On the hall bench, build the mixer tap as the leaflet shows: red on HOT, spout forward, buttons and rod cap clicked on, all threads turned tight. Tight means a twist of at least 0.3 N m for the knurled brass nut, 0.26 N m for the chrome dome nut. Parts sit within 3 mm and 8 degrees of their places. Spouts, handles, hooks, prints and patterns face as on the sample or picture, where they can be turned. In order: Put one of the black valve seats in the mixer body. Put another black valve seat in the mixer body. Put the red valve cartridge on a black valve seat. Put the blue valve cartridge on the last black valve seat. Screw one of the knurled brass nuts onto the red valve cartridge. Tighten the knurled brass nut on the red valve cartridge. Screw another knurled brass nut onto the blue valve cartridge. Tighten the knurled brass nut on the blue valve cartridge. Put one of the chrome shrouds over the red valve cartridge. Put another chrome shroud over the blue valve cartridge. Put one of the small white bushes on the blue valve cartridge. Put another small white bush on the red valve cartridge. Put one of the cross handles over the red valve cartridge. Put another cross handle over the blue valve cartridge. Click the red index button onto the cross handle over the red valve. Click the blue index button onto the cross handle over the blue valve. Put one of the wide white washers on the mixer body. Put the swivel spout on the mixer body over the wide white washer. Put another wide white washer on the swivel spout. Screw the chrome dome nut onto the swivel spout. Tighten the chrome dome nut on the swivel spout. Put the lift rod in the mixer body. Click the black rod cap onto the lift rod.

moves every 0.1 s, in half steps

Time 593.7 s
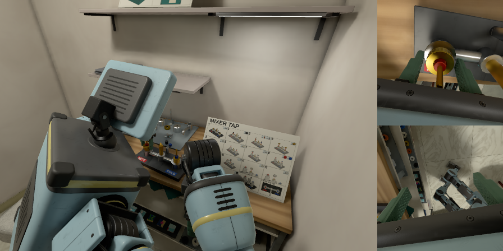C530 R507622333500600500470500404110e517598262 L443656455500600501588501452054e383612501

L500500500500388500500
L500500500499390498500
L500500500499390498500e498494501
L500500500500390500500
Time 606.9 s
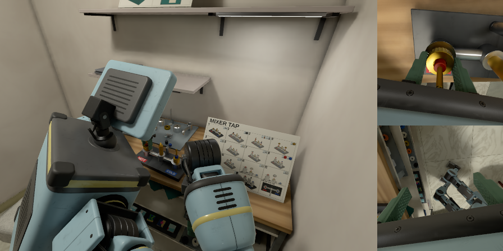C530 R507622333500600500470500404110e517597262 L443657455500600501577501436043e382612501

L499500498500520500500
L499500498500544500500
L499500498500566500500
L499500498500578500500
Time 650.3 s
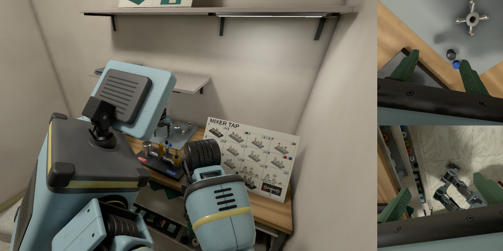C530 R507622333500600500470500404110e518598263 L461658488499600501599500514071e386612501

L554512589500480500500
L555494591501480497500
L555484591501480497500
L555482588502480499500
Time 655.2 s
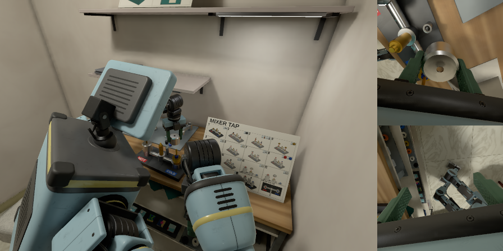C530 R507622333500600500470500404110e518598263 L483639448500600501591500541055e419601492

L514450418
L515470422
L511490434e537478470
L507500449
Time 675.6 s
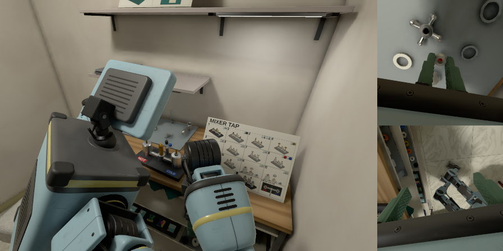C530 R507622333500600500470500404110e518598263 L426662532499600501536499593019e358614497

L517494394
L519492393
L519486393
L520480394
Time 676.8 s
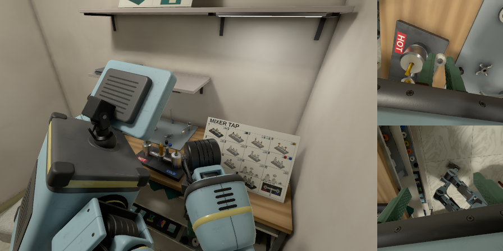C530 R507622333500600500470500404110e518598263 L439640469499600501536499593019e369604499

L526472414e566458501
L522488429
L517496450
L509500474
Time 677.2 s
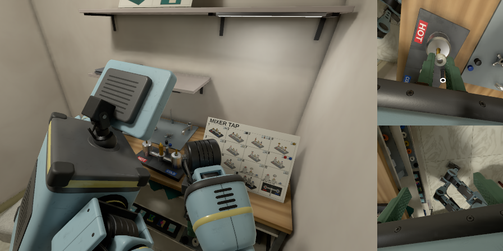C530 R507622333500600500470500404110e518598263 L443637455499600501536500593019e381597499

L503500491
hold
hold
L499508503
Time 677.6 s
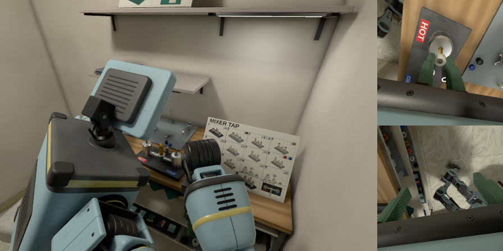C530 R507622333500600500470500404110e518598263 L443638455499600500536500593019e382597499

L499516503
L498516501
L500516500
L500520500
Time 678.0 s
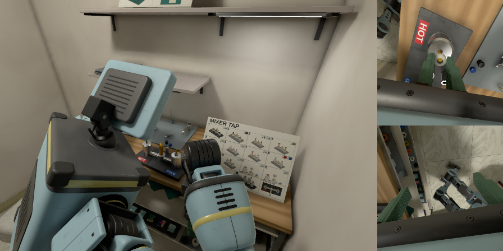C530 R507622333500600500470500404110e518598263 L443641455499600500536500593019e382599499

L500528500
L500530500
L500530500
L500524500
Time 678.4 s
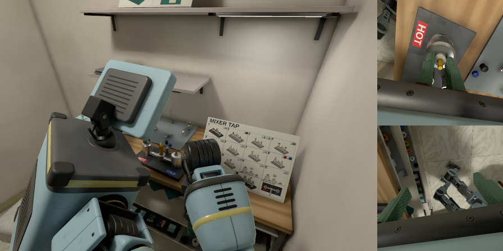C530 R507622333500600500470500404110e518598263 L443648455499600500536500593019e381601500

L500516500
hold
L500506500
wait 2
L500506500500500500514
hold
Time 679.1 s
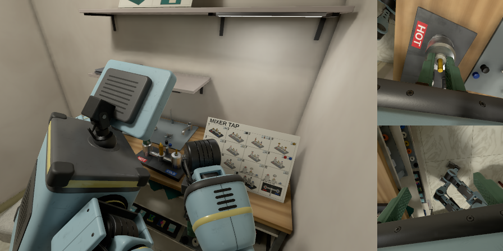C530 R507622333500600500470500404110e518598263 L443648455499600500536500593019e381602500

hold
hold
L500492500
L500474500
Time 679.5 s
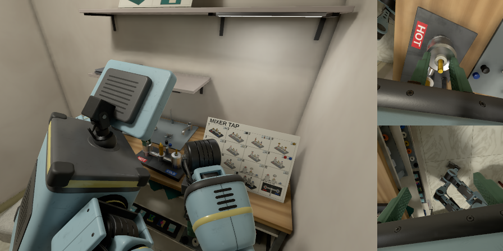C530 R507622333500600500470500404110e518598263 L443648455499600500536500593033e381602500

L500458500e499478496
L500454500e498472494
L493460507e489482495
L483472521500504500500e473500499
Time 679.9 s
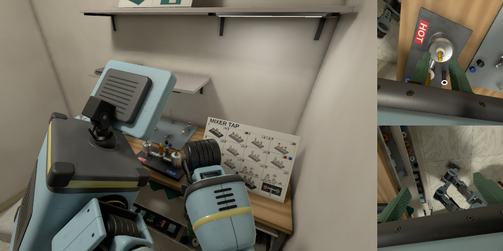C530 R507622333500600500470500404110e518598263 L443640455499600501536500593033e380598499

L471486539500508500540
L463498556500510500540
L462514569500510500540
L463532581500512500526
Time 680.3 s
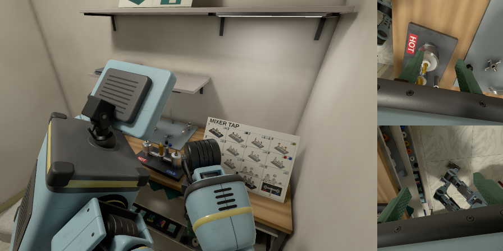C530 R507622333500600500470500404110e518598263 L437638465500600500541500591056e368603499

L468544587500512500500
L469550589503512501500
L469552586503512501500
L469550586500510500500
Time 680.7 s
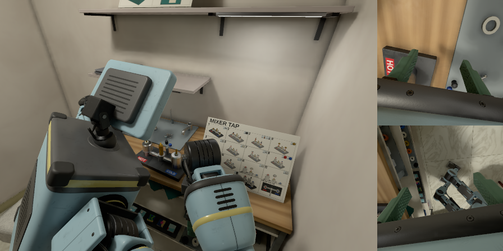C530 R507622333500600500470500404110e518598262 L429649485500600501550500586075e354612496

L467544590500510500500
L467540593502510499500
L468532595502508499500
L470524598500508500500
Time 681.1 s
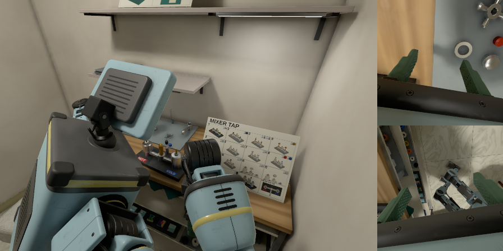C530 R507622333500600500470500404110e518598263 L422658505500600500556500583075e346615492

L470518598501508502500
L470516598503508501500
L475512585502508499500
L482510563500506500500
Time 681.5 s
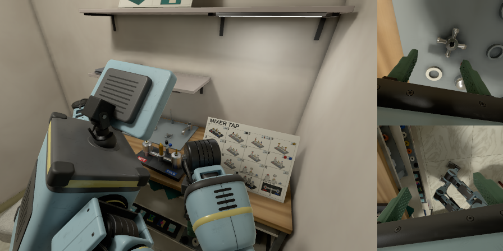C530 R507622333500600500470500404110e518598263 L416661524499600500560500580075e346616492

L490506538
L497502517
hold
hold
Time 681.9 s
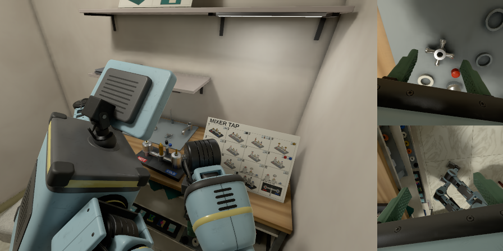C530 R507622333500600500470500404110e518598263 L414662531499600500562501579075e347616493

hold
L502514499502502499500
L502526499
L499530498
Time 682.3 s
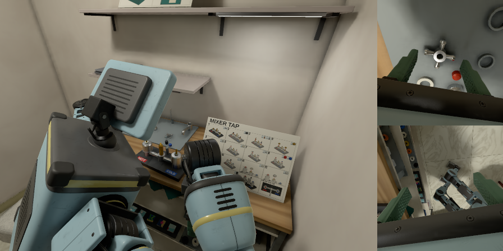C530 R507622333500600500470500404110e518598263 L414666530500600501563500578075e347616492

L500528500
L500528500
L500522500
L499514498
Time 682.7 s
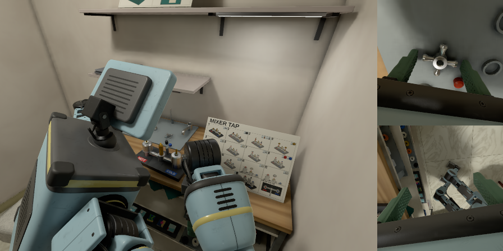C530 R507622333500600500470500404110e518598263 L414671530500600501563500578075e346617492

L500504500
hold
L500500500500500500477
L500500500
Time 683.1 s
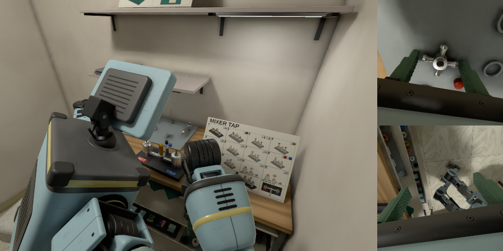C530 R507622333500600500470500404110e518598263 L414671530500600501563500578064e346617492

hold
hold
L500498500
L500486500
L500472500500500500490
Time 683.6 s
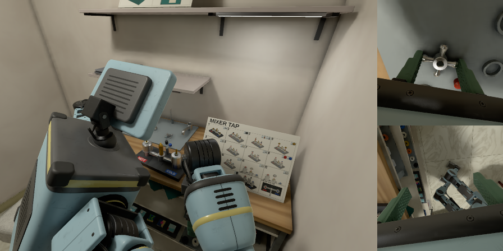C530 R507622333500600500470500404110e518598263 L414670530500600501563500578059e346617492

L500466500
L500470500
L500482500
hold
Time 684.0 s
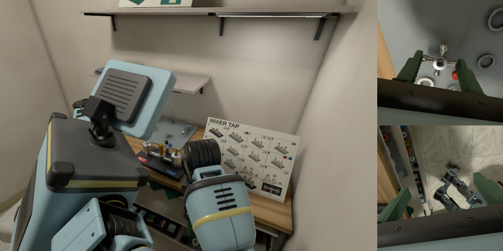C530 R507622333500600500470500404110e518598263 L414664530500600501562500578059e347616492

L500498500
hold
L502498496
L506494481
L513490462500498500500
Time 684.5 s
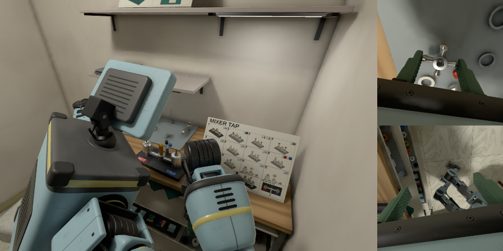C530 R507622333500600500470500404110e518598263 L415664529500600501563500578059e346616492

L519484436500496500500
L526480414500496500500
L531476404500496500500
L533474400498494501500
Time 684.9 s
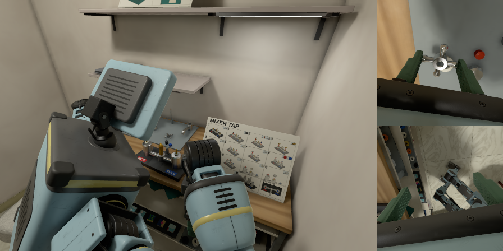C530 R507622333500600500470500404110e518598263 L420660512500600501560499580059e346616492

L536470403497494499500
L536462408499496498500
L538456411500496500500
Re500500500 L540450412498494501500e552478520
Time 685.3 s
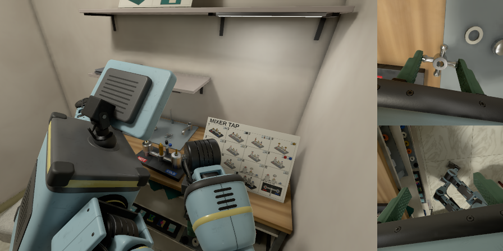C530 R507622333500600500470500404110e518598263 L428652492500600501557499582059e352614495

L539446415498494501500
L539444418500494500500
L539448415
L539452415499496498500
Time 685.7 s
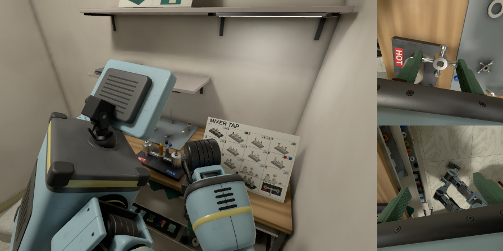C530 R507622333500600500470500404110e518598263 L436640474500600502554499584059e366608499

L534468419497494499500e571460505
L531484425e566464501
L524500440500496500500
L516510455
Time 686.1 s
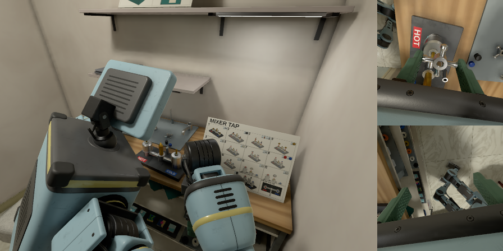C530 R507622333500600500470500404110e518598263 L442636458500600501551499586059e381601500

L508510476
hold
L500500500
hold
hold
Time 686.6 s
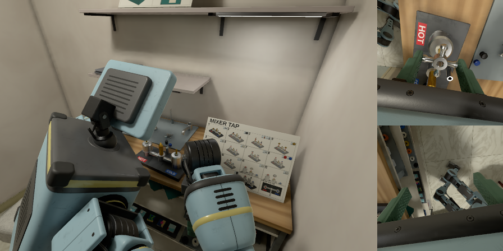C530 R507622333500600500470500404110e518598263 L443638455500600501550499586059e383601500

L501506502
L501514502
L501516502
L500516500
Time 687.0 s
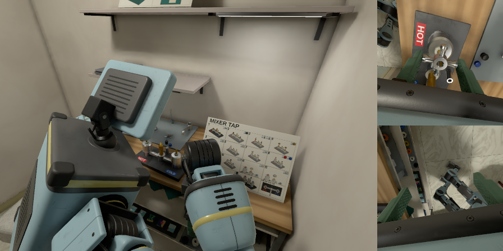C530 R507622333500600500470500404110e518598263 L444640455500600501550499586059e383602500

L500522500
L501528502
L501528502
L501526502
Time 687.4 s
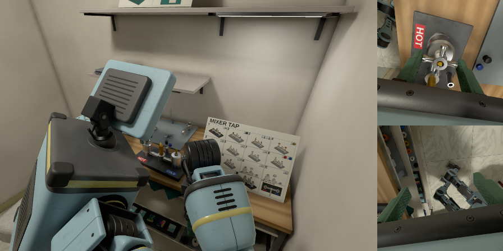C530 R506622333500600500470500404110e518598263 L443645455500600501550499586059e383604500

L501524502
L501522502
L501522502
L501524502
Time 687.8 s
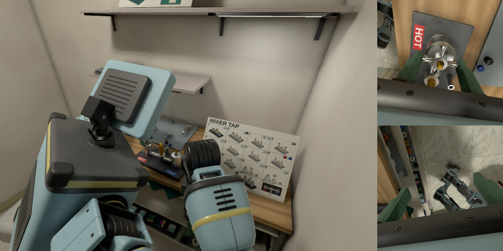C530 R506622333500600500470500404110e518598263 L443647455500600501550499586059e383605501

L501524502498500501500
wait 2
L501518502
L501512502
L501506502
L503502501500500500514
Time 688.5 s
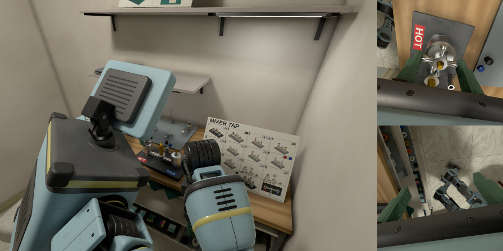C530 R506622333500600500470500404110e518598263 L443646455500600501551499586059e383605501

hold
hold
hold
L498496501
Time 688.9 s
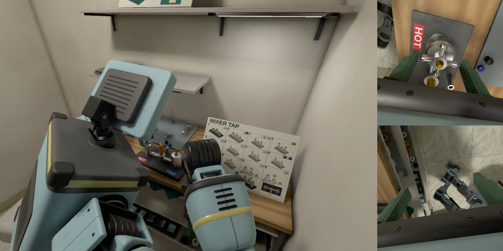C530 R507622333500600500470500404110e518598263 L444647455500600501551499586073e383606501

L498480501
L500464500
L501460504500502500500
L499466513500506500500
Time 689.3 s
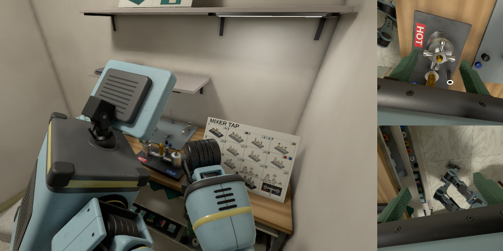C530 R507622333500600500470500404110e518598263 L444641455500600501551499586073e383603500

L496476534498516501500e477494499
L497486556500524500503
L502500567500528500500
L506516566500530500500
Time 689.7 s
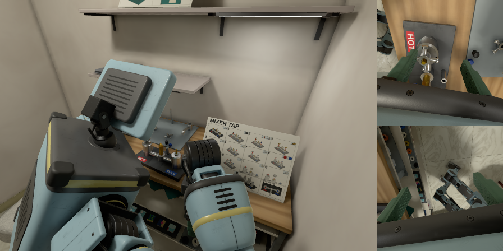C530 R506622333500600500470500404110e518598263 L443637466500600500564500577076e377604500

L516538566500530500500
L527556564500528500500
L537570562502526499500
L543574560502524499500
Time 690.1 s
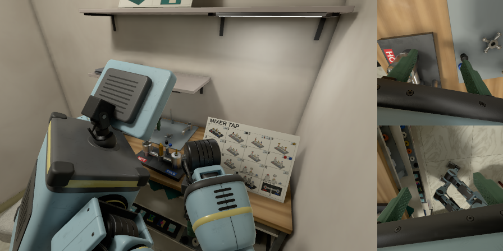C530 R507622333500600500470500404110e518598263 L449648479500600500578500562076e376610501

L550564563502520499500e527516504
L558550567500518500500e538510503
L562532574502516499500e547506502
L561524575502514499500
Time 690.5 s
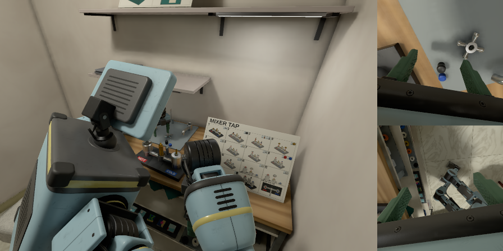C530 R507622333500600500470500404110e518598263 L460660494499600500586500550076e384613501

L550516563502510499500
L536510546500506500500
L520502523
hold
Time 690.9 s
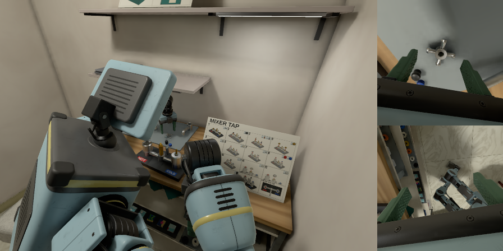C530 R507622333500600500470500404110e518598263 L468662504499600500589501546076e391614501

L502500499502500499500
hold
L500502500
L500514500
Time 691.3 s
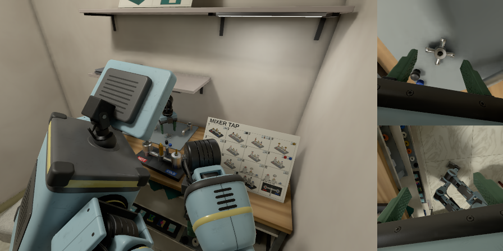C530 R507622333500600500470500404110e518598263 L468662504500600501589500546076e391614501

L500526500
L500530500500498500500
L500528500
L500528500
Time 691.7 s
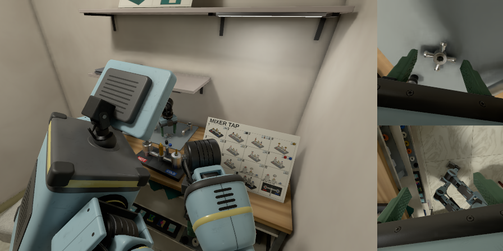C530 R507622333500600500470500404110e518598263 L468668504500600501588500547076e391616501

L500524500
L500514500
hold
hold
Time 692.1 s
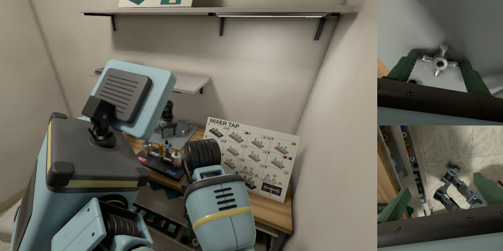C530 R507622333500600500470500404110e518598263 L468671504500600501588500547076e391618501

L500500500500500500476
hold
hold
hold
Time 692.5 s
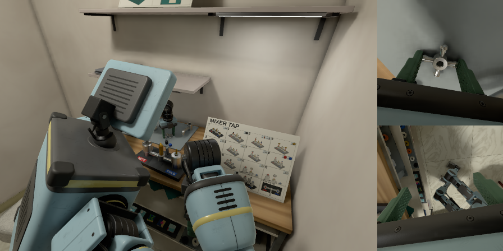C530 R507622333500600500470500404110e518598263 L468671504500600501588500547059e391618501

L500498500
L500486500
L500472500502500499490
L502466499
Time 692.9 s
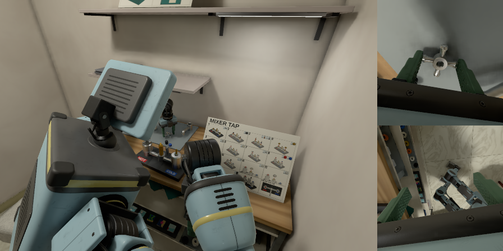C530 R507622333500600500470500404110e518598263 L468668504500600501589499547059e391617501

L502468499
L500480500
hold
hold
hold
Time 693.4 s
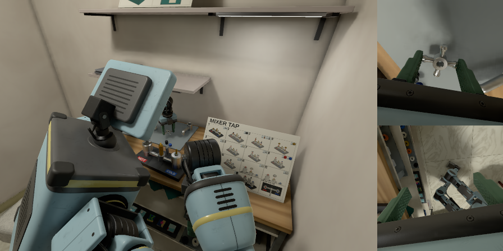C530 R507622333500600500470500404110e518598263 L468664504500600501588499547059e391615501

L503494483500496500500
L504486463500492500500
L505480436500488500500e509486499
L506478416498484501500e513484498
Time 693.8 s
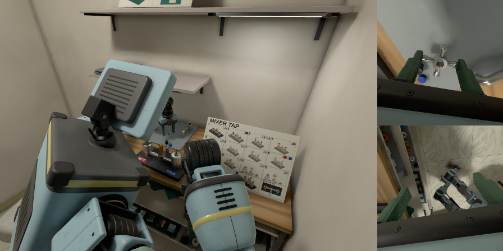C530 R507622333500600500470500404110e518598263 L469662497500600501586499551059e392614501

L510478404498482501500e522484497
L513476402500480500500
L518470406500480500500
L522466408498480501500
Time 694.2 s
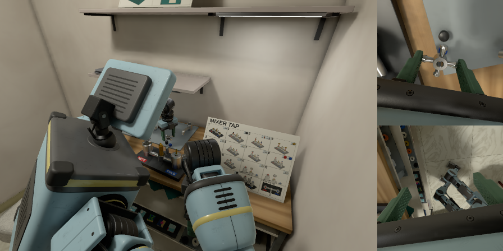C530 R507622333500600500470500404110e518597262 L472656476500600501578499563059e399611500

L527458412497480499500
L530452416499480498500
L531448418500480500500
L530446419500480500500e566460469
